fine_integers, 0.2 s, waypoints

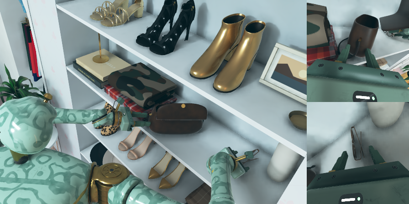R 281 -718 1215, 58 -60 -55, -81 -52 -28, 65. L 462 -325 1244, 30 -93 -24, -95 -30 0, 47. Camera -452 -345 2071, 78 -1 -62, 4 -100 6
28124,-71841,121496,21761,-14061,13601,6499,46221,-32536,124382,16319,-11953,12858,4698

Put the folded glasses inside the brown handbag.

28452,-72213,120843,21866,-13985,13595,6499,46430,-33177,124231,16326,-11934,12892,4698
